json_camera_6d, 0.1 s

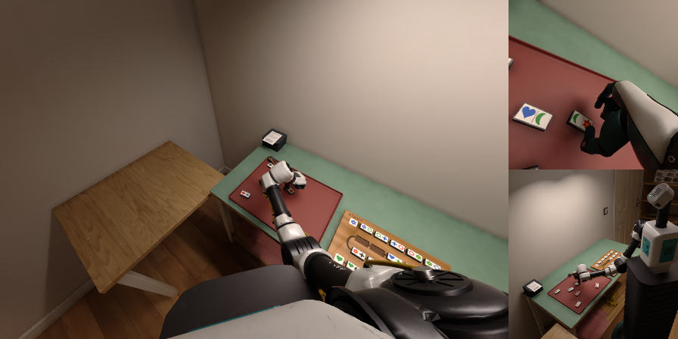R 191 89 854, 0 66 75, 86 -38 34, 20, tips 17 22 107, 17 72 107, 7 44 74, -10 40 66, -22 39 59. Base. Camera 744, 0 -66 -75
{"arm": {"position": [0.191, 0.089, 0.854], "rotation": [-0.513, -0.641, 0.571, 0.858, -0.384, 0.340], "gripper": 0.020, "thumb": [0.017, 0.022, 0.107], "index": [0.017, 0.072, 0.107], "middle": [0.007, 0.044, 0.074], "ring": [-0.010, 0.040, 0.066], "little": [-0.022, 0.039, 0.059]}, "base": [0.000, 0.000, 0.000]}

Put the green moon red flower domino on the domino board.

{"arm": {"position": [0.189, 0.088, 0.855], "rotation": [-0.513, -0.641, 0.570, 0.858, -0.384, 0.341], "gripper": 0.020, "thumb": [0.016, 0.023, 0.107], "index": [0.017, 0.072, 0.107], "middle": [0.007, 0.044, 0.074], "ring": [-0.010, 0.040, 0.066], "little": [-0.021, 0.039, 0.059]}, "base": [0.000, 0.000, 0.000]}
